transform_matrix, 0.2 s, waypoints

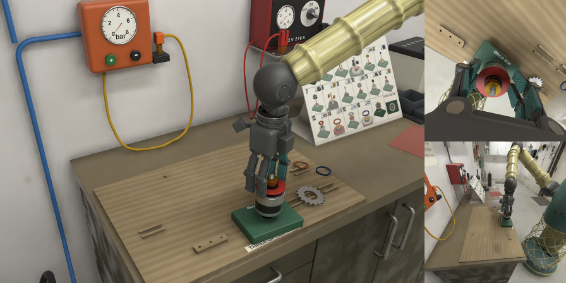R 605 -197 127, 0 0 -100, -6 -100 0, 66. Camera 251 450 654, 53 -68 -51, -78 -62 1
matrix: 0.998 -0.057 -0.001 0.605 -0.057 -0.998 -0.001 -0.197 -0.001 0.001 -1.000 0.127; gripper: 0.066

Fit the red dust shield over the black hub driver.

matrix: 0.998 -0.057 -0.008 0.604 -0.057 -0.998 -0.003 -0.197 -0.008 0.003 -1.000 0.127; gripper: 0.080
